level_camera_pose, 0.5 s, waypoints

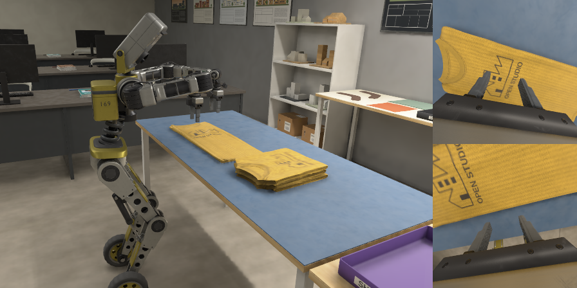R -103 499 1879, 0 100 0, 47 0 -88, 59. L 3 499 2097, 0 100 0, 55 0 -84, 61. Base. Camera 646, 1 32 95, 100 -3 0
R474625720500600500547500412059 L501625774500600500555500416061 B500500500

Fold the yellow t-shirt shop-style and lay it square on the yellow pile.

R464625725500600500554500416059 L500625775500600500555500416061 B528499456
